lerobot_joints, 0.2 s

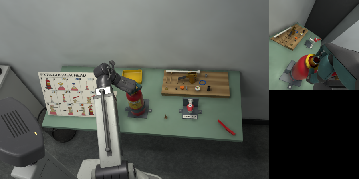R joints -23 102 21 -38 -109 102, 534 84 230, 8 0 -100, 4 -100 0, 23, tips 16 18 107, 16 80 105, 7 32 73, -8 29 67, -17 31 59. Torso joints 541. Base. Camera -228 -378 1557, 48 28 -83, 29 -95 -15
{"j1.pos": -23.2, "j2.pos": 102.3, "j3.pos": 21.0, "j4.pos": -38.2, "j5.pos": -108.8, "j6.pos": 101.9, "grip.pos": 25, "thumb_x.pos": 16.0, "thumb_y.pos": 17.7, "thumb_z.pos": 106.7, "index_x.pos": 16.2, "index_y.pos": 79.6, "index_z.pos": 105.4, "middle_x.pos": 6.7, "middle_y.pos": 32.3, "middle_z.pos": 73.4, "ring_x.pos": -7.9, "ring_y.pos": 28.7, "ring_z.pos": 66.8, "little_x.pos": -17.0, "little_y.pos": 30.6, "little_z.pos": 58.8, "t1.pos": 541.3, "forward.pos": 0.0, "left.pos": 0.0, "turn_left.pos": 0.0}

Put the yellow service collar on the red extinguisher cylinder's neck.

{"j1.pos": -23.2, "j2.pos": 101.6, "j3.pos": 19.8, "j4.pos": -38.0, "j5.pos": -108.2, "j6.pos": 102.5, "grip.pos": 9, "thumb_x.pos": 16.5, "thumb_y.pos": 21.7, "thumb_z.pos": 105.6, "index_x.pos": 17.1, "index_y.pos": 73.7, "index_z.pos": 104.1, "middle_x.pos": 6.8, "middle_y.pos": 32.2, "middle_z.pos": 74.0, "ring_x.pos": -8.1, "ring_y.pos": 28.8, "ring_z.pos": 65.4, "little_x.pos": -16.0, "little_y.pos": 30.7, "little_z.pos": 59.9, "t1.pos": 541.3, "forward.pos": 0.1, "left.pos": 0.0, "turn_left.pos": 0.0}
